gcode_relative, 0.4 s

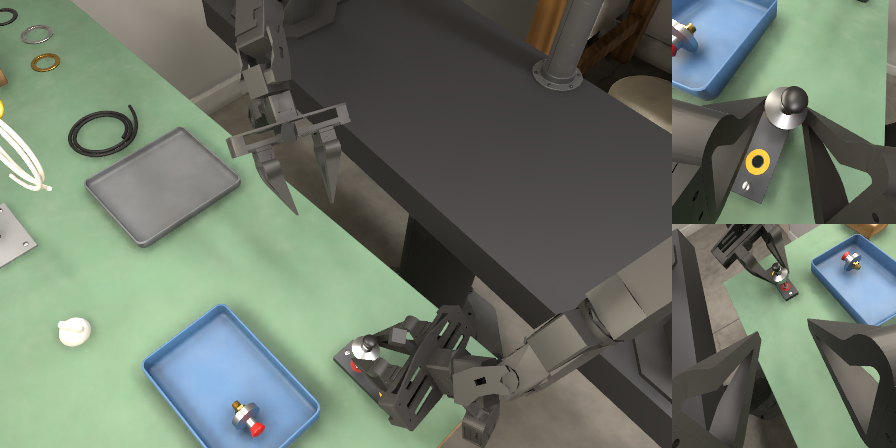R 367 38 147, 17 71 -69, 98 -22 1, 46. L 407 208 44, 28 -72 -63, -95 -31 -8, 34. Camera 626 416 706, -37 -47 -80, -79 61 1

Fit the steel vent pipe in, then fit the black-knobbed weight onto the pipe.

T2 G91 G1 X2.1 Y-0.4 Z-2.2 A-0.3 B-0.6 C0.1 S24.0
